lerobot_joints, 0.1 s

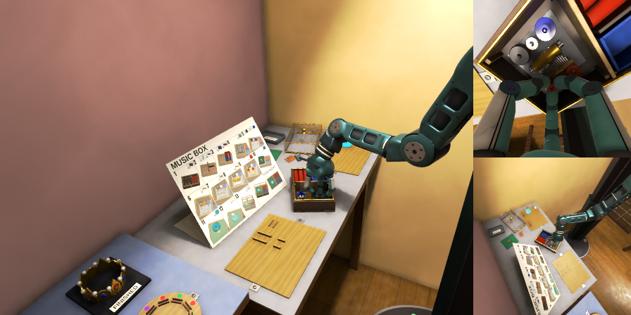R joints 70 14 75 38 -76 106, 277 -357 38, -1 0 -100, -100 2 1, 10, tips 0 -13 152, 10 6 151, -13 7 152. Torso joints 822. Base. Camera 727 497 734, -17 -86 -48, -96 25 -10
{"j1.pos": 69.9, "j2.pos": 14.0, "j3.pos": 74.9, "j4.pos": 37.6, "j5.pos": -75.8, "j6.pos": 105.9, "grip.pos": 7, "thumb_x.pos": 0.0, "thumb_y.pos": -12.6, "thumb_z.pos": 151.7, "index_x.pos": 10.4, "index_y.pos": 6.0, "index_z.pos": 151.2, "middle_x.pos": -12.8, "middle_y.pos": 7.4, "middle_z.pos": 152.0, "t1.pos": 822.5, "forward.pos": 0.0, "left.pos": 0.0, "turn_left.pos": 0.0}

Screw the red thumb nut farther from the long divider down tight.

{"j1.pos": 67.9, "j2.pos": 10.3, "j3.pos": 79.7, "j4.pos": 32.2, "j5.pos": -65.0, "j6.pos": 123.2, "grip.pos": 5, "thumb_x.pos": 0.0, "thumb_y.pos": 6.9, "thumb_z.pos": 140.4, "index_x.pos": -12.3, "index_y.pos": -6.8, "index_z.pos": 135.1, "middle_x.pos": 13.2, "middle_y.pos": -8.6, "middle_z.pos": 133.0, "t1.pos": 822.4, "forward.pos": -0.2, "left.pos": 0.0, "turn_left.pos": 0.0}
